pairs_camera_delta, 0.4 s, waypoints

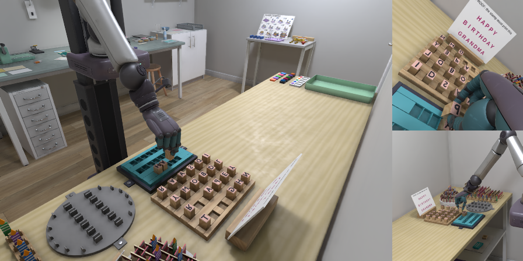R -81 59 706, -2 86 51, 78 33 -53, 7, tips 15 31 124, 16 61 125, 6 45 62, -10 42 56, -22 42 51. Camera 503, 2 -86 -51

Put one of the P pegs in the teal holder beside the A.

position x=-10 y=-2 z=+10 rotation rx=+0.2 ry=-0.1 rz=+0.2 grip=-7 thumb thumb_x=+5 thumb_y=+38 thumb_z=-19 index index_x=+7 index_y=-37 index_z=-22 middle middle_x=+0 middle_y=+0 middle_z=+0 ring ring_x=+0 ring_y=+0 ring_z=+0 little little_x=+1 little_y=-1 little_z=+1
